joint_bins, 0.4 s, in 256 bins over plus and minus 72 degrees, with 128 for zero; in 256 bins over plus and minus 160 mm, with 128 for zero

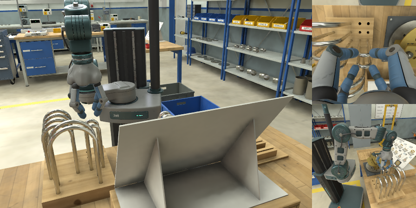R joints 59 -76 7 97 0 76 -50, 483 -41 238, -1 0 -100, 39 92 0, 42, tips 0 -30 158, 30 0 157, 0 30 158, -31 0 158. Torso joints 579. Base. Camera 1240 204 561, -93 -3 -37, -2 100 -2

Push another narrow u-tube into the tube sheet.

128 128 128 128 128 128 128 66 128 128 128 128 128 128 128 128 128 128 128 128 128 128 128 128
